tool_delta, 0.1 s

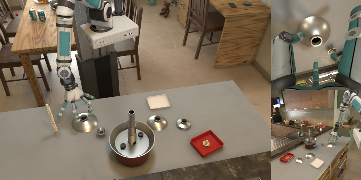R -315 1000 935, 21 95 -22, 61 -31 -73, 103, tips 0 -59 147, 112 -36 130, 35 48 147, -35 48 147, -112 -36 130. Base. Camera 1096, 0 67 74, 100 0 0

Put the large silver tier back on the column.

R509469498500498501501t500500500i500500500m500500500r500500500l499500499 B500500500
